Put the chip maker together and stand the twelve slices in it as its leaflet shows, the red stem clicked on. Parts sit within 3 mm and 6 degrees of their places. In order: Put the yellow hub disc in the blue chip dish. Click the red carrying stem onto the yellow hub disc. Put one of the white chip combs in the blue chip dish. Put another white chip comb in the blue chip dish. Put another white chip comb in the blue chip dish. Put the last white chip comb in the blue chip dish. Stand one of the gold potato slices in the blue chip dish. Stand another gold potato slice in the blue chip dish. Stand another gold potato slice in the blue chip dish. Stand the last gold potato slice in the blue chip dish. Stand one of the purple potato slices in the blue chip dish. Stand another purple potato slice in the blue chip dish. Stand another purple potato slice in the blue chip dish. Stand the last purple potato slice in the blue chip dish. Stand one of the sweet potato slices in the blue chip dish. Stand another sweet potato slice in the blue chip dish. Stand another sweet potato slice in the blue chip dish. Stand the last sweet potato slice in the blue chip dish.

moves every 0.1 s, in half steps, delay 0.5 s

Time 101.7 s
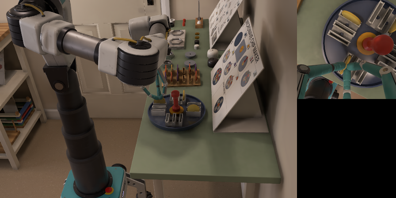C534 R495687528514599500486502401001t500491699i505504699m495504699e486600441

Ri503501500m497501500
Ri503501500m497501500
hold
Ri502501500m498501500
R497486503
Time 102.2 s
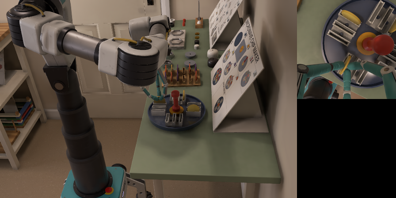C534 R495688528514599500486502401007t500488700i507505699m493505699e486600441

R499468504500504500500i501500500
R501458517502514501500t500499500i501500500m499500501
R507462538503528503500
R512474560505540504500m499500500
R518484577505546504500
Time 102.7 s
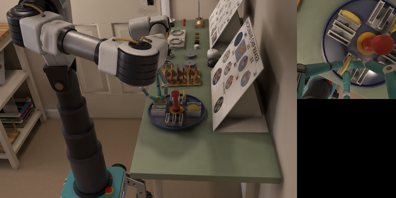C534 R495688528514599500486502401013t500486700i511507699m489507699e486600441

R519490585506550505500
R519490588506550505500
R518490589505550504500
R518490589505550504500
R520492591506552502500
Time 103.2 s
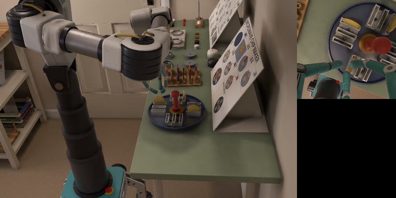C534 R496681533512599500471503404016t500485700i512507699m488507699e489599445

R520492591506552502500
R521492589505552504500e517508581
R521492589505550504500e516502580
R519492588505550504500e512506581
R518492589503550503500
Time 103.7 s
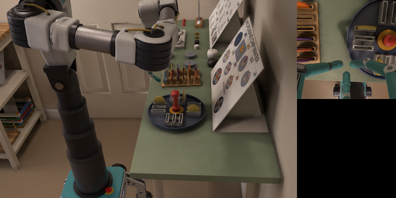C534 R500680550509600499441505420016t500485700i512507699m488507699e495602461

R518492589503552503500
R518492589503552503500
R518494587503552503500
R517498581502552504500
R515506574502550504500
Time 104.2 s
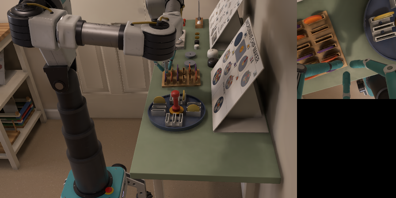C534 R504679568505600500417504445016t500485700i512507699m488507699e499603478

R513518564502550504500
R511526549503546503500
R507532532502538501500
R503526518502526501500
R501516508500516500500
